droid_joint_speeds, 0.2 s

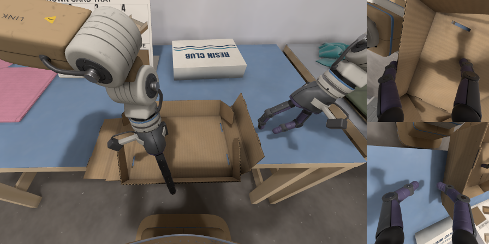R joints 127 53 -118 115 -58 28 67, 368 -241 879, -1 41 -91, -2 91 41, 37, tips 0 -28 146, 0 26 147. L joints 111 8 -100 111 -68 22 42, 279 56 832, -19 -11 -98, 88 42 -21, 126, tips 0 76 146, 0 -74 147. Torso joints 373. Base. Head 0 52. Camera 110 -2 1235, 61 0 -79, 0 -100 0

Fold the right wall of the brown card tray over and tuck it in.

[0.00, 0.00, 0.00, 0.00, 0.00, 0.00, 0.00, 0.70, 0.000, 0.000, 0.000, 0.000, 0.000, 0.000, -0.05, 0.02, 0.05, -0.02, 0.01, -0.06, 0.27, 0.06, 0.000, 0.000, 0.000, 0.000, 0.000, 0.000, 0.000, 0.000, 0.000, 0.00, 0.00, 0.00]
